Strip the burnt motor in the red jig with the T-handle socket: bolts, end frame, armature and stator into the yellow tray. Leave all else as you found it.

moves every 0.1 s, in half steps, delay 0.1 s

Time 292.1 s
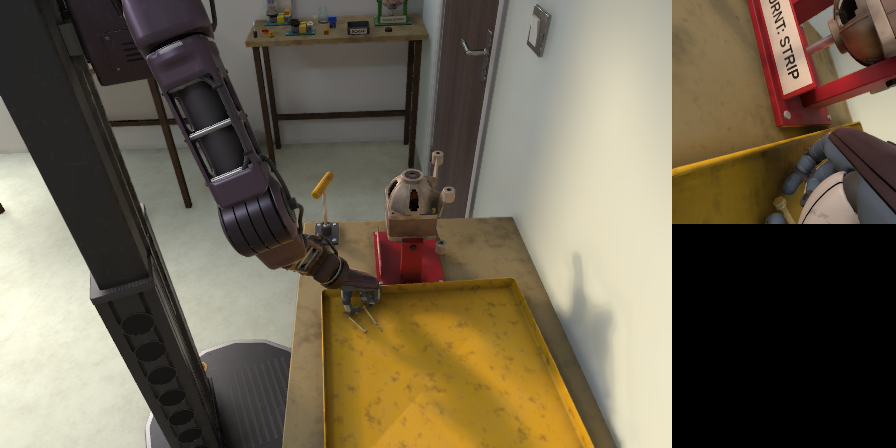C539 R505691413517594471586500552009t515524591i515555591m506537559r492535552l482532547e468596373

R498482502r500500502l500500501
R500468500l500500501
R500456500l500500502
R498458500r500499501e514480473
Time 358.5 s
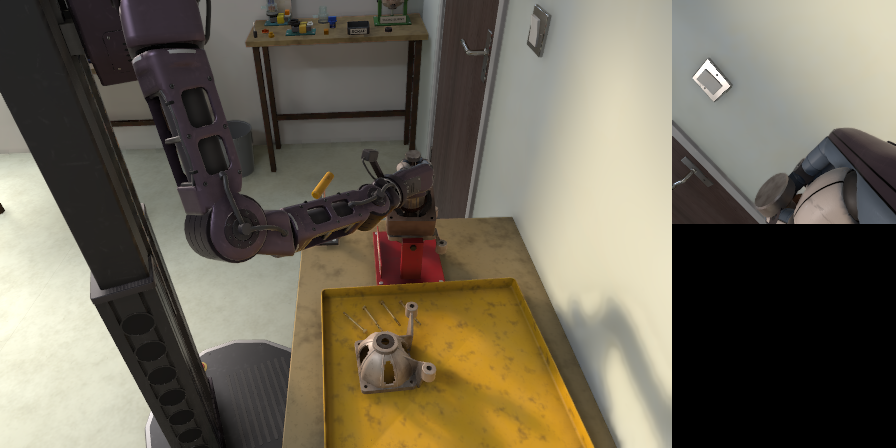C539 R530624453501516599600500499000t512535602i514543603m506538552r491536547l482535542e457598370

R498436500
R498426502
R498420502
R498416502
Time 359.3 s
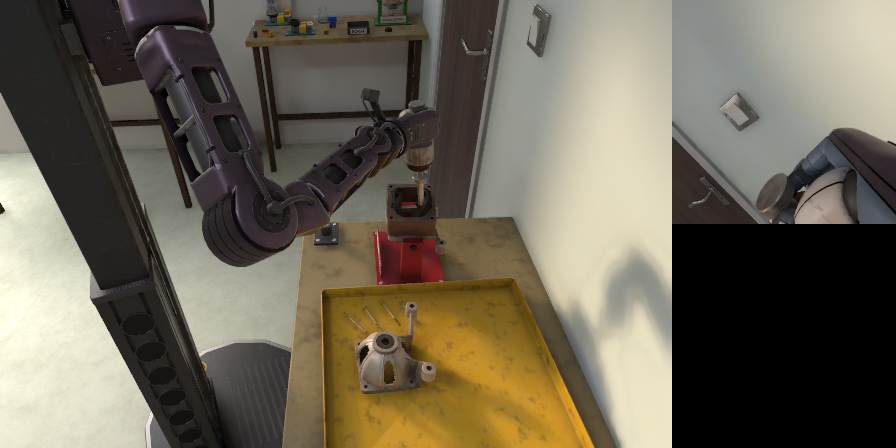C539 R530595453501516599600500499000t510536602i514543603m506538552r491536547l482535542e471582354

R496478503
hold
R496494501500500500500
hold
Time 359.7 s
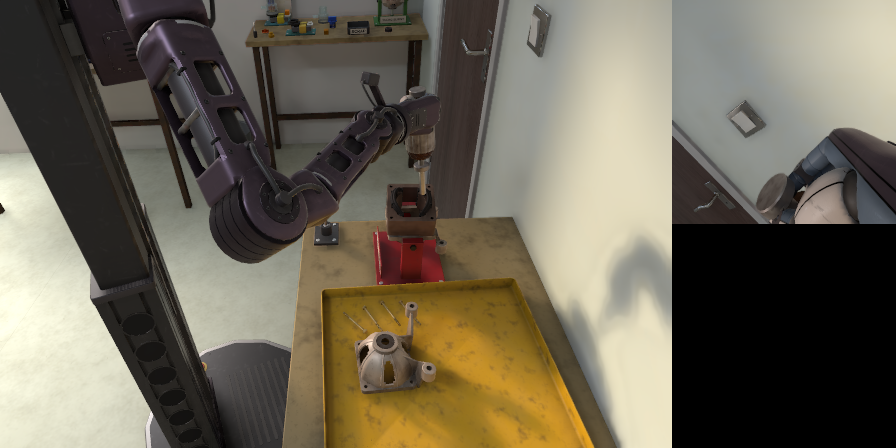C539 R530592453501516599600500499000t510536602i514543603m506538552r491536547l482535542e472581353

R498496498
R498498490500504498500
R501498480500508498500
R503500461498516498500
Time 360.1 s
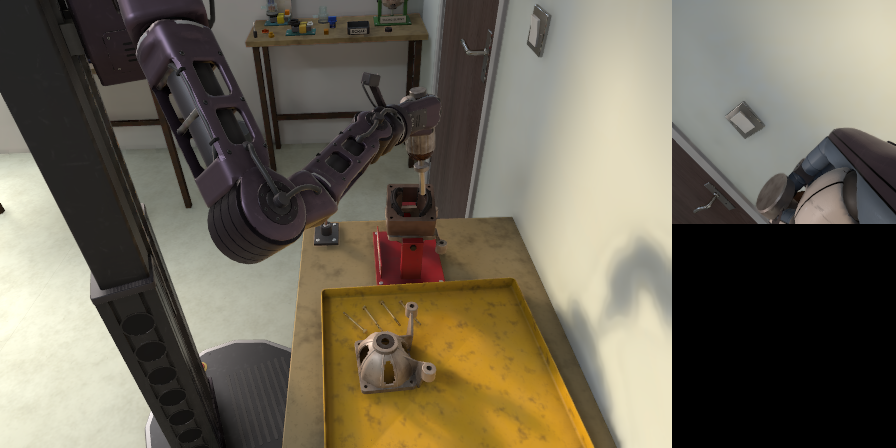C539 R531592451503515599600500497000t510536602i514543603m506538552r491536547l482535542e470581353

R506504442498522498500
R509508425500528500500
R512510417500532498500e420522495
R513516412498532498500e421524501
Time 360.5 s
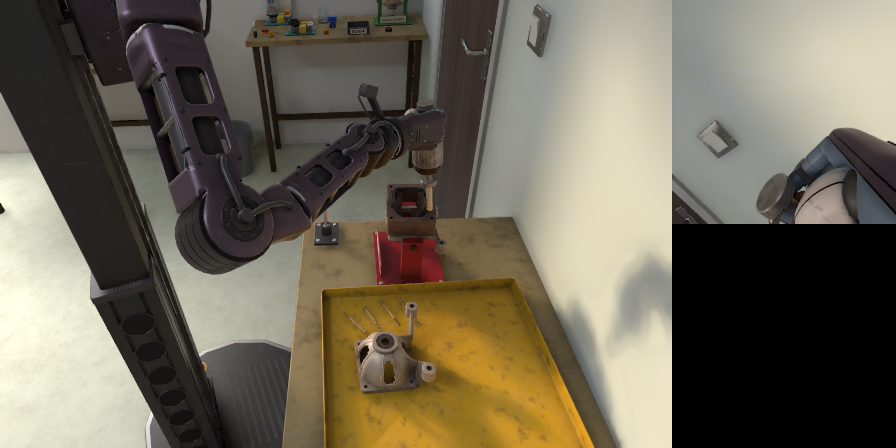C539 R534594437520516597598500480000t510536602i514543603m506538552r491536547l482535542e456584350

R515522410498530498500e430518504
R516528406500528500500t508526485e438514507
R518534404500526500500e445514513
R520540401500524498500e454516518
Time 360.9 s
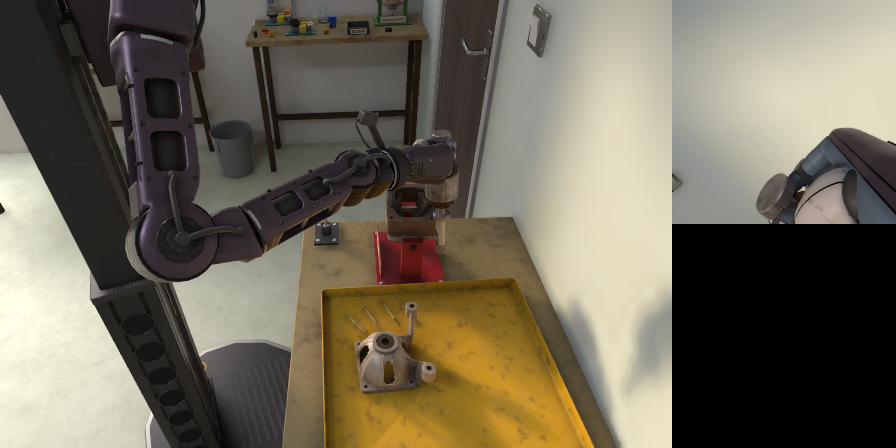C539 R538600417540516590591500459000t510536602i514543603m506538552r491536547l482535542e442588352

R520540403498522498500
R520542403498522500500
R520542401500522500500
R520540403500520500500
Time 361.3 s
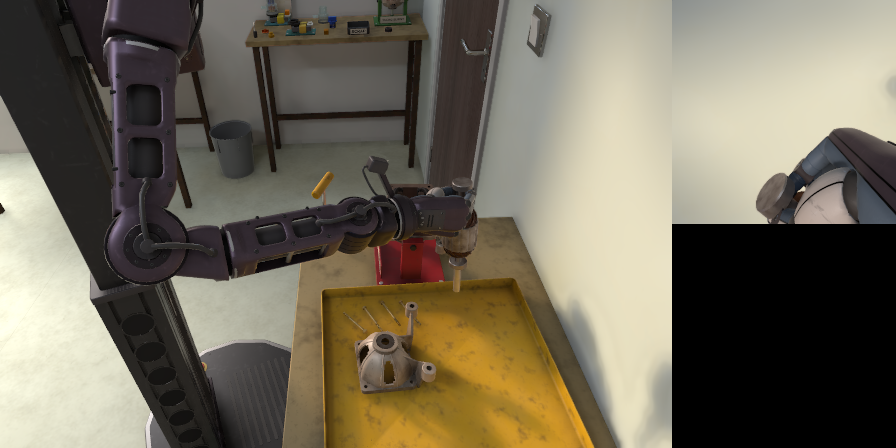C539 R543610395554516583584500445000t511536602i514543603m506538552r491536547l482535542e437592357

R520540403498522500500
R520540403498522498500
R520540401498522498500
R520540405498520500500
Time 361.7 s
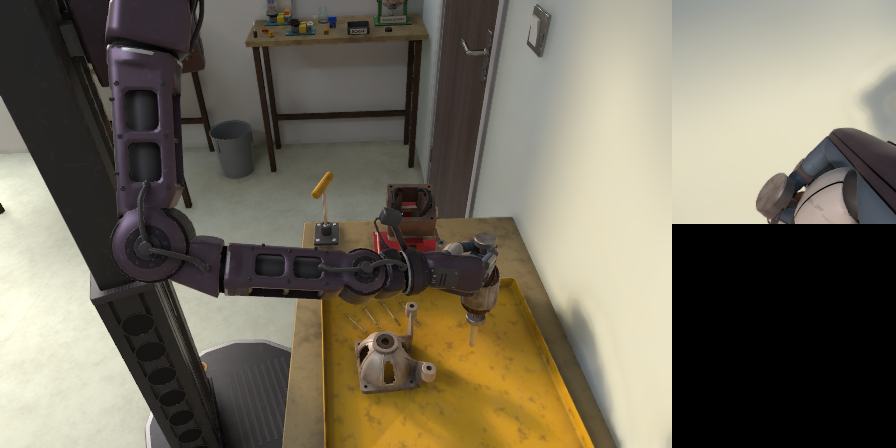C539 R549620373566515573574500433000t511536602i514543603m506538552r491536547l482535542e439595362

R520542413498520500500
R514544431498516500500
R510546452498512500500
R506544475
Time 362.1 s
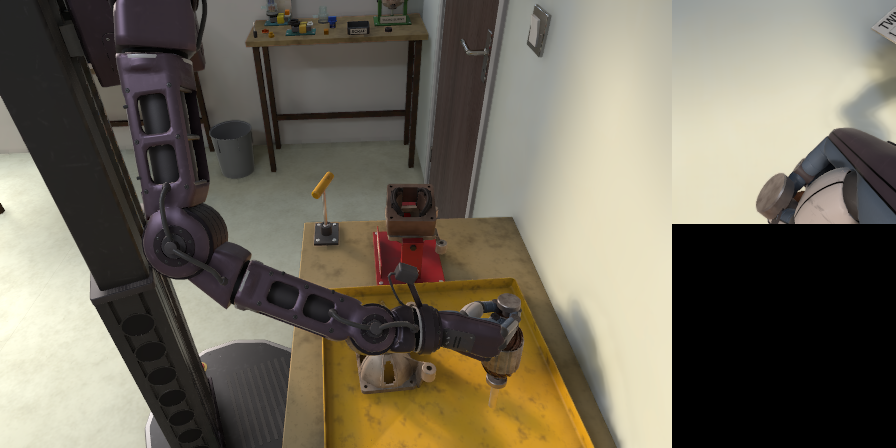C539 R553630355575515565565499424000t510536602i514543603m506538553r491536547l482535542e449598366

R503542493498502502500
R500534502
R501524504496500503500
R500512502
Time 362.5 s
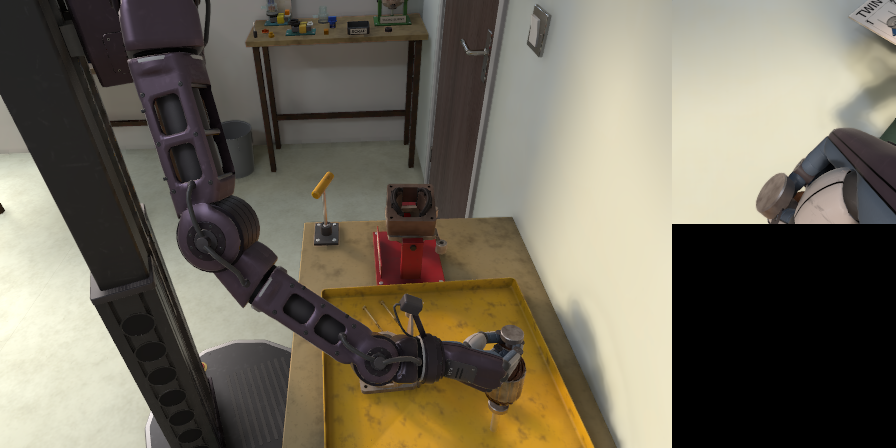C539 R554640353576516563564500423000t511536602i514543603m506538552r491536547l482535542e457598370

R498502502498498502500
R496500503498498502500
hold
hold
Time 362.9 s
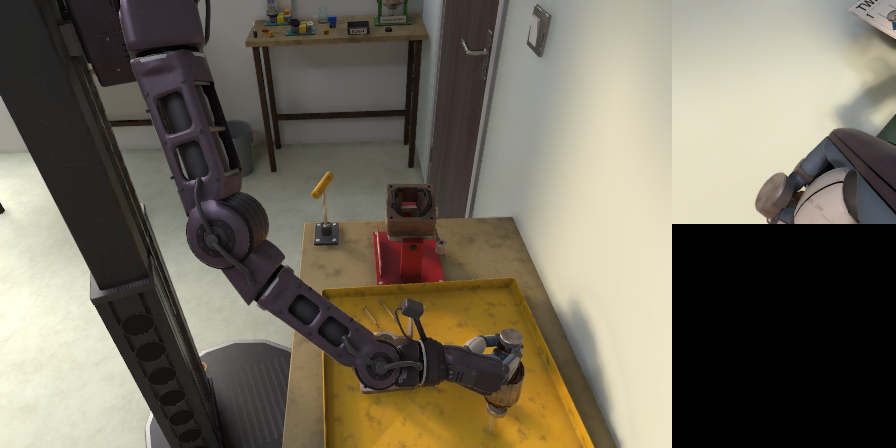C539 R554641353575517564565500424000t511536602i514542603m506538552r491536547l482535542e458597369

R511500514491492508500
R522502533483480517500e515488481
R534504555472464527500e529474469
R539508574459452533500e542460452
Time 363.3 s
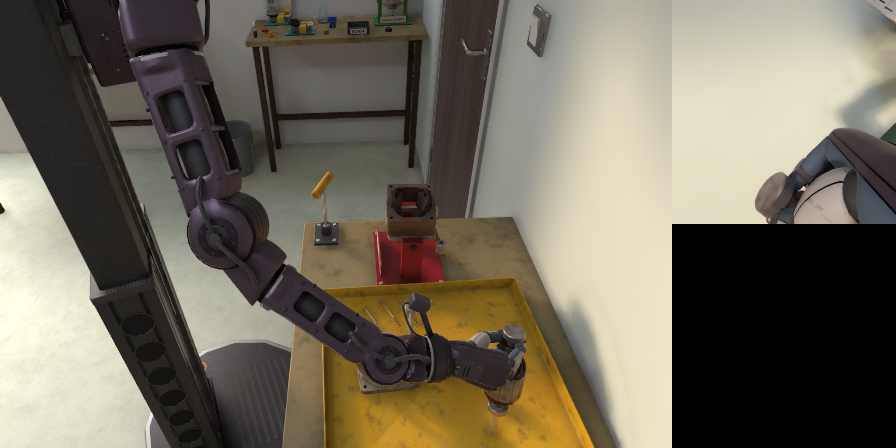C539 R557642358566529569572499431000t512536602i514542603m506538552r491536547l482535542e461595366

R531518588451448533500e551452453
R514526593448446529500e556450462
R493532590447448523500e552454473
R478534585446450517500e549458479
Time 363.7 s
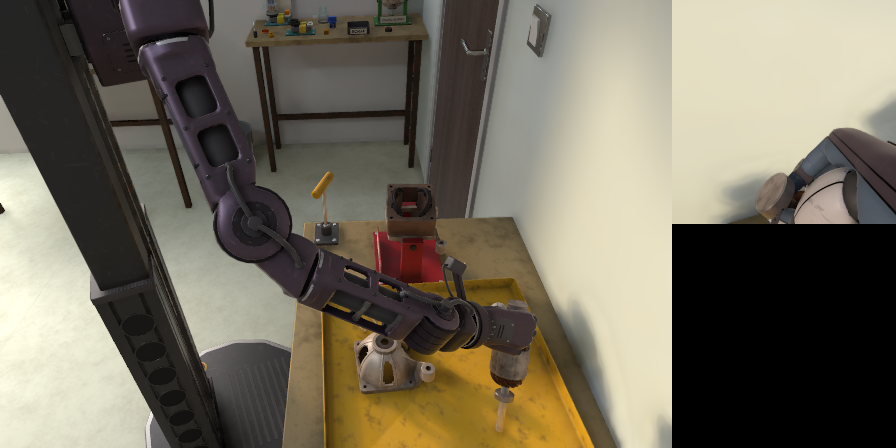C539 R561649377528565571593500464000t511536602i514542603m506538552r491536547l482535542e472585359

R466538571449454511500e546462484
R461538557454460506500e547464490
R461538545460468505500e552462497
R469530534470478501500e556462507
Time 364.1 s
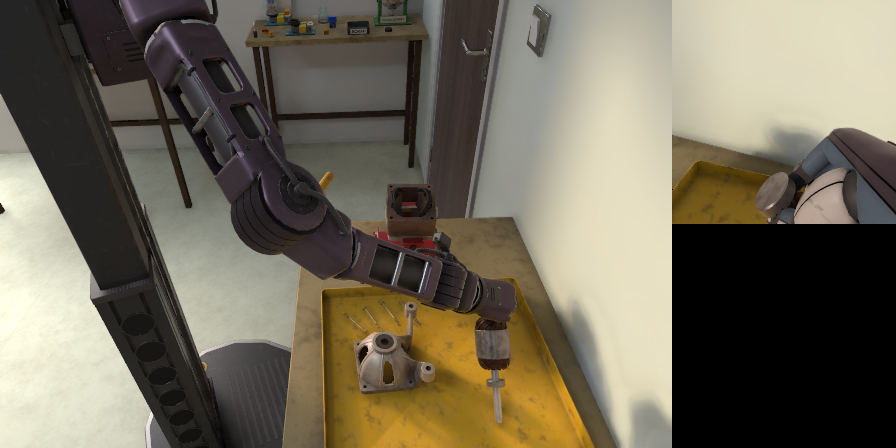C539 R554659391503588548600499495000t512536602i514542603m506538552r491536547l482535542e481578357

R476524524476484500500e557464513
R479524520478486500500e556472521
R478526514476488500500e549478528
R479534522471490499500e547490547
